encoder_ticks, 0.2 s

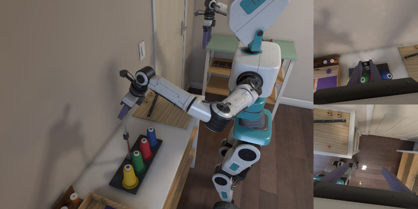R joints 137 68 -105 106 -65 112 -140, 367 -358 347, 0 0 -100, 0 -100 0, 128. L joints 125 74 -107 85 -88 78 10, 551 506 313, 50 1 -86, 1 -100 0, 27. Torso joints 387. Base. Camera 88 1150 947, 33 -73 -60, -92 -39 -3
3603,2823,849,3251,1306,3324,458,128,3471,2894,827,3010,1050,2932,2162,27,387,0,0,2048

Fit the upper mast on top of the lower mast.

3603,2823,849,3251,1307,3325,458,128,3470,2894,826,3010,1050,2931,2162,48,387,0,0,2048
